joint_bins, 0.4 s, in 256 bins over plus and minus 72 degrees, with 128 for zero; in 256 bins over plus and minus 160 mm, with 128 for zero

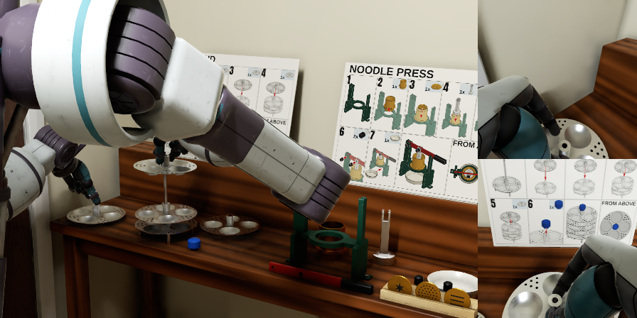R joints 62 27 -60 108 20 -84 102, 731 31 210, 24 43 -87, 87 -49 0, 5, tips 22 41 153, 24 76 155, 8 56 78. L joints 28 21 -13 100 0 -72 79, 774 275 72, 41 -32 -85, -62 -79 0, 18, tips 21 -31 153, 23 -85 155, 9 -54 93. Torso joints 557. Base. Camera -841 -627 625, 93 28 -24, 29 -96 1

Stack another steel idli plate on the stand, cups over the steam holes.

127 128 128 128 127 129 128 0 128 128 128 128 128 128 128 128 128 128 128 128 128 128 128 128 40 128 128 128 128 128 128 128 128 128 128 128 128 128
